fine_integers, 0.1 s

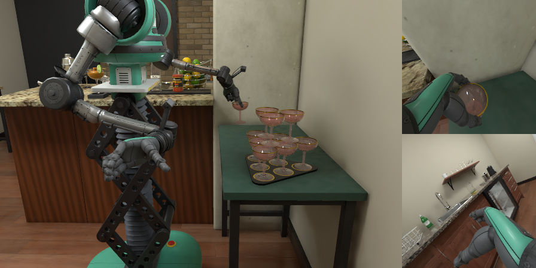R 119 -543 216, 31 -93 -20, -92 -34 17, 96, tips 15 -12 123, 21 106 124, 4 106 125, -13 107 122, -28 104 102. L 436 474 157, 46 3 -89, 7 -100 0, 82, tips 15 0 125, 24 -97 125, 6 -98 125, -10 -41 57, -22 -41 51. Base. Camera 271 -1140 465, -3 96 -28, 100 3 -1
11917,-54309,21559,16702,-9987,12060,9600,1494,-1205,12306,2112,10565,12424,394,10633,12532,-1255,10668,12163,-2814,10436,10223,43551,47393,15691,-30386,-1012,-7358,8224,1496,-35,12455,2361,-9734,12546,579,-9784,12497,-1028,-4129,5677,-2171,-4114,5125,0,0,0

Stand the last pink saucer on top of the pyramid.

11915,-54340,21534,16704,-9995,12059,9600,1492,-1200,12307,2112,10562,12425,393,10631,12533,-1256,10666,12164,-2815,10434,10224,44362,42793,18545,-30593,237,-7418,6722,1556,-1750,12439,2357,-8897,12671,595,-8963,12512,-1052,-4146,5669,-2161,-4197,5038,6,-12,0
